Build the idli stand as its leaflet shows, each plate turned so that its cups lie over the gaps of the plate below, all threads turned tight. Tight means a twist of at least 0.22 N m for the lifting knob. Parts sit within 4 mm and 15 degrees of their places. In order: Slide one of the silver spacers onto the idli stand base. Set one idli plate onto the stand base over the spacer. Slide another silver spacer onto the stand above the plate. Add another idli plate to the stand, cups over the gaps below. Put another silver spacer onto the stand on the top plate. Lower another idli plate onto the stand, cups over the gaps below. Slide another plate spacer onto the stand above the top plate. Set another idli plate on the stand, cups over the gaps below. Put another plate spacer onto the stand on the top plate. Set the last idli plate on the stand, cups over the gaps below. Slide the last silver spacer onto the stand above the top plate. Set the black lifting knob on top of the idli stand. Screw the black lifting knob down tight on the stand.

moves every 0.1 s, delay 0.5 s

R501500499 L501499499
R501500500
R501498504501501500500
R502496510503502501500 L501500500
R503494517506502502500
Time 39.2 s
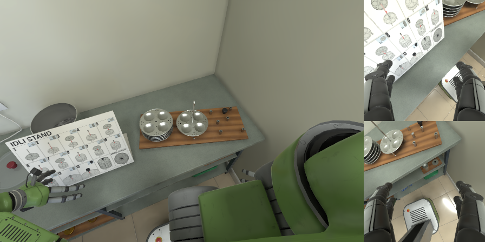C555 R580671296480582554597526497126t518426647i518574647m482574647r482426647e517628253 L390671290524582552593497463126t518574647i518426647m482426647r482574647e442644229

R504491523509503502500
R505488530511505503500
R505484536513506504500
R505479541515506506500
R504475546517507508500
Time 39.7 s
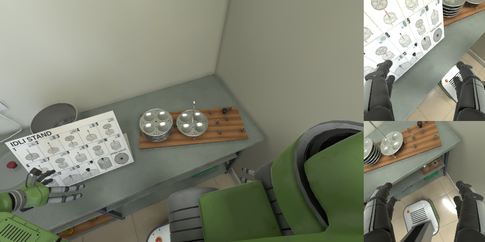C555 R580670298480581556596526496126t518426647i518574647m482574647r482426647e517629253 L390671290524582552593497463126t518574647i518426647m482426647r482574647e442644229

R503470550519508510500
R501465552520508512500
R499460553521508515500
R498457553522509517500
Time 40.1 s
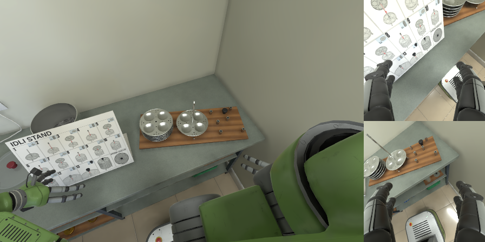C555 R582665311481571568595531494126t518426647i518574647m482574647r482426647e520630251 L390671290524582552593497463126t518574647i518426647m482426647r482574647e442644229

R497454552523509520500
R496452549523508523500
R496452546522508526500
R496453544520508529500
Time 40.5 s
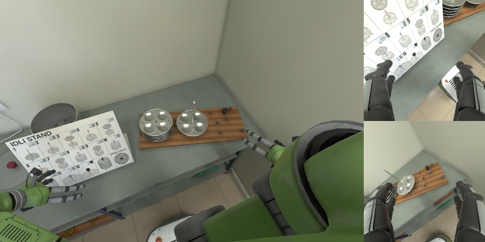C555 R582650334480546586588548495126t518426647i518574647m482574647r482426647e528632247 L390671290524582552593497463126t518574647i518426647m482426647r482574647e442644229

R495455541519507531500
R495460537518506533500
R495465534516506535500e514507508
R495472532513505536500e513508510 Le499502500
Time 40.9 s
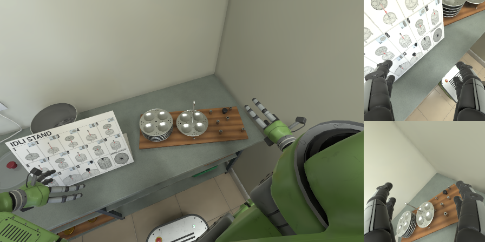C555 R581634354481517597573569502126t518426647i518574647m482574647r482426647e533634247 L390671290524582552593497463126t518574647i518426647m482426647r482574647e442644229

R494479530511504536500
R492487528509504536500 L500499499
R490495526507504536500
R488502523504503536500
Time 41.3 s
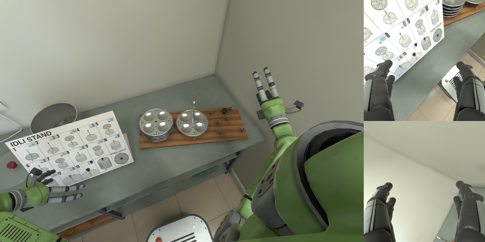C556 R579613373492482598533592520126t518426647i518574647m482574647r482426647e541636250 L390671290524582552593497463126t518574647i518426647m482426647r482574647e441644229

R485508521502503535500
R482514519500503533500
R479518516499502530500
R477520513497502527500
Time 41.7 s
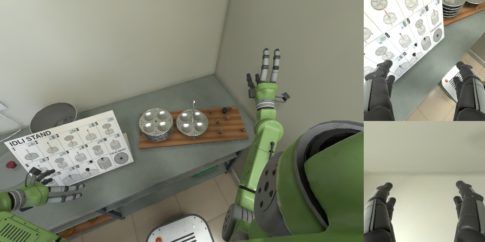C556 R576604385510469594486594532126t518426647i518574647m482574647r482426647e545637255 L390670290524582552593497463126t518574647i518426647m482426647r482574647e441643229

R476521510496502525500
R476521508496502523500
R477521505495501520500
R479518503495501516500
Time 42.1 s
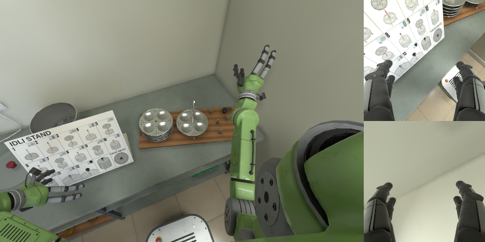C556 R571607393526474593449578536126t518426647i518574647m482574647r482426647e546638260 L390670290524582552593497463126t518574647i518426647m482426647r482574647e441643229

R482516502496501513500
R486513501497501510500
R490508500497500507500
R494505499498500505500
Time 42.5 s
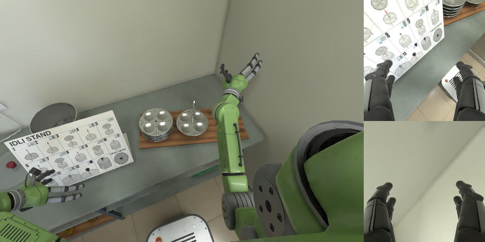C556 R560618399536491593423554535126t518426647i518574647m482574647r482426647e545638265 L390670290524582552593497463126t518574647i518426647m482426647r482574647e442643228

R498502499
hold
hold
hold
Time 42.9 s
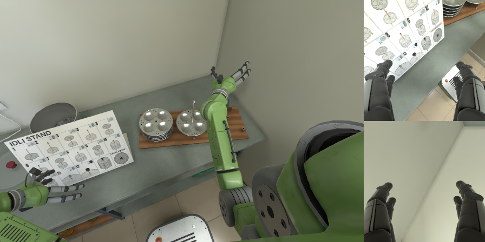C556 R554624399538502592416543534126t518426647i518574647m482574647r482426647e544638267 L390670290524582552593497463126t518574647i518426647m482426647r482574647e442643228

hold
hold
R501499498
hold
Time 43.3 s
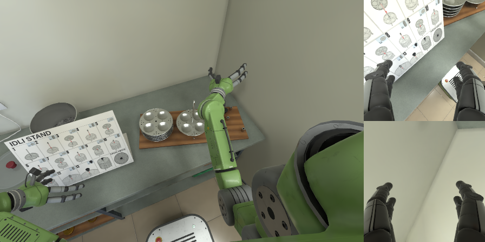C556 R552625400538505592414540533126t518426647i518574647m482574647r482426647e543638268 L390670290524582552593497463126t518574647i518426647m482426647r482574647e442643228

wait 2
B501498503
B505490515
R502500499 B510478533
B516466550
B521458561
B524454567
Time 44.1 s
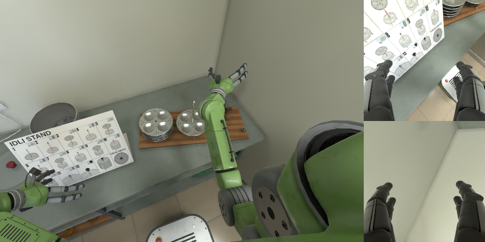C556 R552625399538505592414540533126t518426647i518574647m482574647r482426647e543638267 L390670290524582552593497463126t518574647i518426647m482426647r482574647e442643228

B523455567
B521459561
B517467549
B511478533
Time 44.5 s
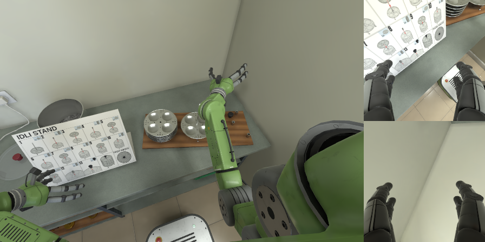C555 R553624400538505592415540533126t518426647i518574647m482574647r482426647e546638269 L391671291524582552593496463126t518574647i518426647m482426647r482574647e444643230

B504491515
hold
hold
hold
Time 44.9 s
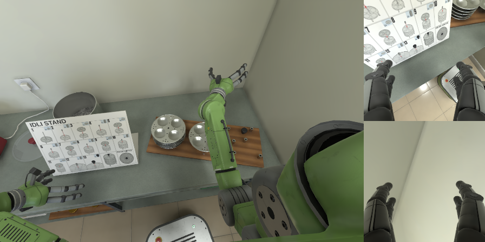C556 R551626399538506592414540533126t518426647i518574647m482574647r482426647e542638268 L389670290523583551593497463126t518574647i518426647m482426647r482574647e441643228

hold
hold
hold
R501505499e500505500 L501504499e500505500
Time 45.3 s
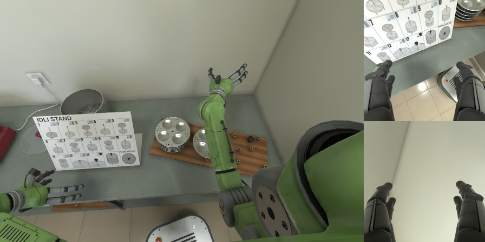C556 R552626398538505592414540533126t518426647i518574647m482574647r482426647e543638265 L389670289524582551593497463126t518574647i518426647m482426647r482574647e441643227

R500512497e500513500 L500512498e500513500
R500520497e500520500 L500521497e501520500
R500524498e500523500 L500525498e501523500
R501525500e500524500 L501525500e501524500
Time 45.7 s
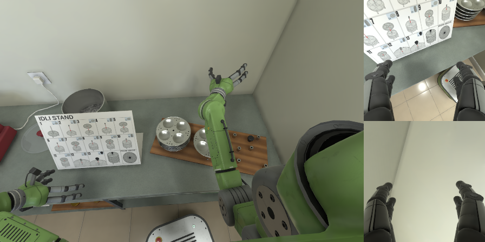C556 R552625399538505592414540533126t518426647i518574647m482574647r482426647e543638267 L390670290524582552593497463126t518574647i518426647m482426647r482574647e441643229

R501522500e500523501 L501521501e499523500
R501514500e500519501 L501514500e499519501
hold
hold
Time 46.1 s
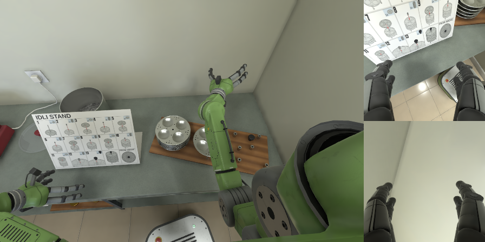C555 R552626399538505592414540533126t518426647i518574647m482574647r482426647e544639267 L390671290524582552593497463126t518574647i518426647m482426647r482574647e442645229

R501499498
hold
hold
R504503496496499501500t500504500i500496500m500496500r500504500 Lt500496500i500504500m500504500r500496500
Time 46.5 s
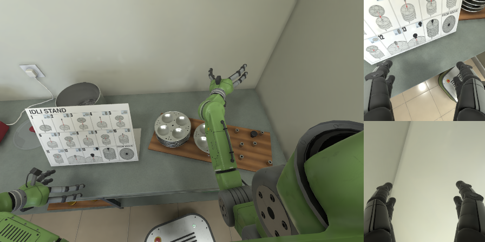C556 R552625399538505592414540533126t518426647i518574647m482574647r482426647e543638267 L390670290524582552593497463126t518574647i518426647m482426647r482574647e442644228

R507506491492498503500t500509500i500491500m500491500r500509500 Lt500490500i500510500m500510500r500490500
R510509485488497505500t500512500i500489500m500488500r500511500 Lt500488500i500512500m500512500r500488500
R512511482485496506500t500510500i500489500m500489500r500511500 Lt500490500i500511500m500511500r500489500
R513513481483496506500t500507500i500489500m500489500r500511500 Lt500493500i500511500m500511500r500489500
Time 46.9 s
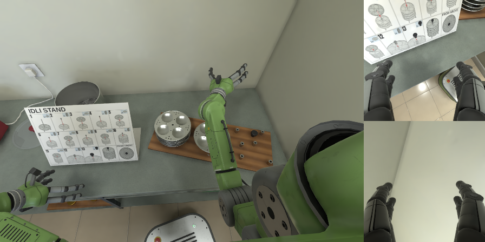C556 R552625399538505592414540533126t518426647i518574647m482574647r482426647e543638267 L390670290524582552593497463126t518574647i518426647m482426647r482574647e442643229

R513514481482496506500t500505500i500489500m500489500r500511500 Lt500495500i500511500m500511500r500489500
R513516481482496506500t500505500i500489500m500489500r500511500 Lt500495500i500511500m500511500r500489500
R513517482482495507500t500506500i500489500m500489500r500511500 Lt500494500i500511500m500511500r500489500
R514519482482495507500t500507500i500489500m500489500r500511500 Lt500493500i500511500m500511500r500489500
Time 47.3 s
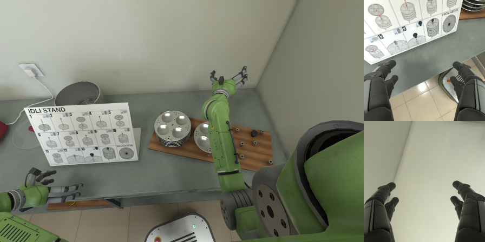C556 R554628396535516592412540527114t518435647i518565647m482565647r482435647e544636264 L390670290524582552593497463113t518565647i518435647m482435647r482565647e442643228

R514520482482496506500t500508500i500489500m500489500r500511500 Lt500492500i500511500m500511500r500489500
R514523481482496506500t500509500i500489500m500489500r500511500 Lt500491500i500512500m500512500r500488500
R513525481482496506500t500509500i500488500m500488500r500512500 Lt500491500i500512500m500512500r500488500
R513527481483496507500t500509500i500495500m500495500r500505500 Lt500491500i500512500m500512500r500488500
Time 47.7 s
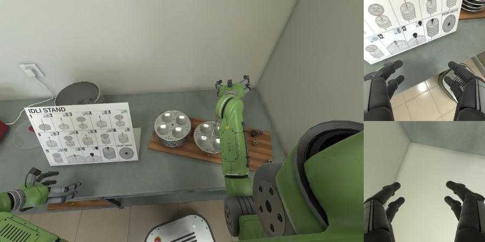C556 R560636388526543586407536510090t518445647i518550647m482550647r482450647e546631260 L390670290524582552593497463089t518555647i518450647m482450647r482550647e441643229

R514529482482496507500t500509500i500495500m500495500r500505500 Lt500491500i500506500m500506500r500494500
R514532482482496506500t500507500i500499500m500498500r500502500 Lt500488500i500506500m500506500r500494500
R513534482482495506500t500507499i500486497m500486497r500514497 Lt500488500
R513536482482495506500t500502500i500498500m500499500r500502500 Lt500497499i500507498m500507498r500493498
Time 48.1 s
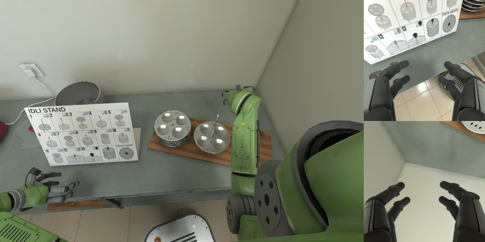C556 R565646380516566574404528496066t518455647i518537647m482537647r482463647e546628261 L390670290524582552593497463065t518545647i518464647m482464647r482536647e441643229

R514537483482496506500t500504499i500496499m500497499r500504499 Lt500489497i500520494m500520494r500480494
R513538483483497506500t500503500i500505501m500505501r500495501 Lt500498500i500501500m500501500r500499500
R511538485486497505500 Lt500489498i500510497m500510497r500490497
R507533490491498503500 Lt500501501i500490503m500490503r500510503
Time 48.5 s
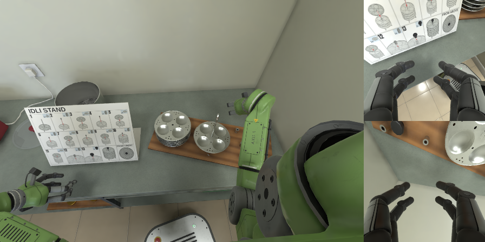C556 R570659372505583556403517484050t518465647i518531647m482531647r482469647e548627266 L390670290524582552593497463043t518532647i518473647m482473647r482527647e441643229

R504526495495499501500r500498500e503501505
R502514497m500501500e501500502
R500504498500500500500e500500500
Re500501499
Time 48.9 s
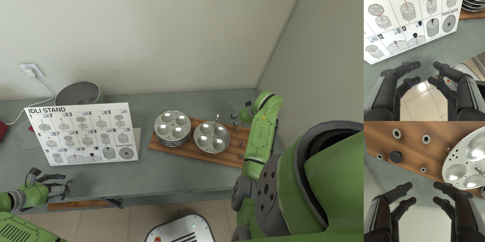C556 R574673366496593537403505476042t518469646i518527646m482527646r482474646e551626271 L390670290524582552593497463022t518523645i518485644m482485644r482515644e441643229

hold
hold
hold
hold
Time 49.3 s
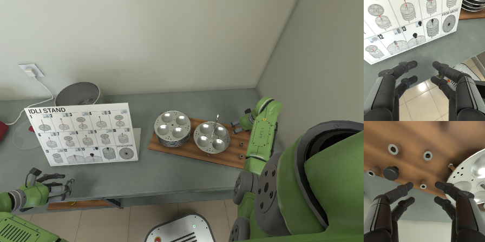C556 R576684363492596528403500474043t518470646i518530647m482529647r482470647e552627273 L390671290524582552593497463031t518524646i518476647m482476647r482524647e441644228

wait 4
L500499498
hold
hold
hold
R501507499t500505500i500495500m500495500r500505500
R502516499
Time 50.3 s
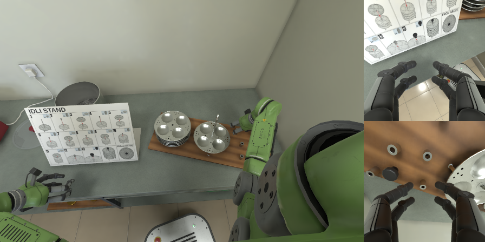C556 R576684363492596528403500474043t518470646i518530647m482530647r482470647e552627273 L390671290524582552593497463032t518524646i518476647m482476647r482524647e442643228

R502521499t500505500i500495500m500495500r500505500
R502520500t500503499i500495499m500495499r500505499
R501517499t500511497i500484495m500484495r500516495
R500514499t500502499i500496499m500496499r500504499
R500507499t500498501i500503501m500503501r500497501
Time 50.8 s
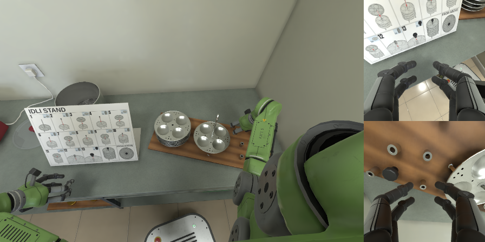C556 R576685363492596528403500474042t518471647i518529647m482529647r482471647e552627274 L390671290524582552593497463032t518524646i518476647m482476647r482524647e442643228

Rm500508503r500492503
hold
hold
Rt500502500i500498500m500497500r500503500
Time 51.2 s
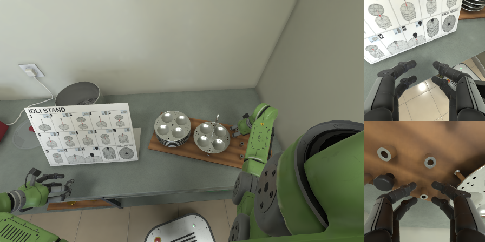C556 R576693363492596528403500474026t518479645i518520645m482520645r482480645e553630274 L390671290524582552593497463032t518524646i518476647m482476647r482524647e441643228

Rt500504500i500496500m500494500r500505500
Rt500504500r500505500
Rt500504500i500496500m500494500r500505500
Rt500504500i500496500m500495500r500505500
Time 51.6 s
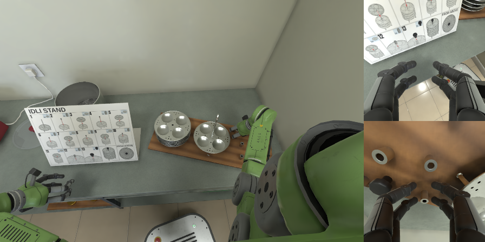C556 R576695363492596528403500474030t518477646i518523646m482523647r482476647e553630274 L390671290524582552593497463032t518524646i518476647m482476647r482524647e442643228

Rt500504501i500496501r500504500
Rt500501500i500498500m500497499r500503499
Rt500503498i500494498m500492497r500508497
Rt500501500i500498500m500499500r500502500
Rm500499500r500502500
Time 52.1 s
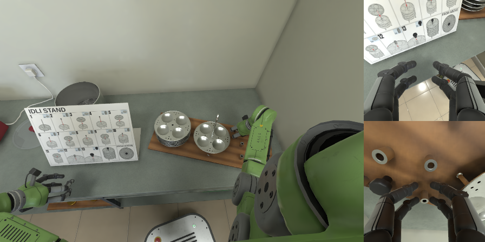C556 R576695363492596528403500474020t518482646i518518646m482517647r482482647e553630274 L390671290524582552593497463032t518524646i518476647m482476647r482524647e442643228

hold
Rr500503499
Rm500498499
R500498499
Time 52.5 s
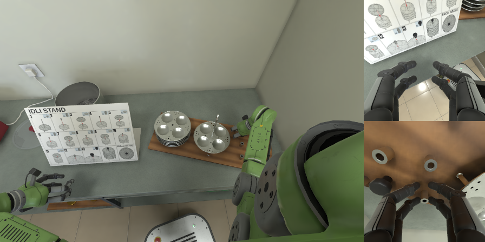C556 R576695363492596528403500474012t518486646i518513646m482514647r482485646e553630274 L390671290524582552593497463032t518524646i518476647m482476647r482524647e442643228

R500488499m500497499r500504499
R499475499
R495461498500498500500
R490453495500497500500r500504499
R485449494500496500500m500496499e496483496 Le500501500
R481450493499495500500
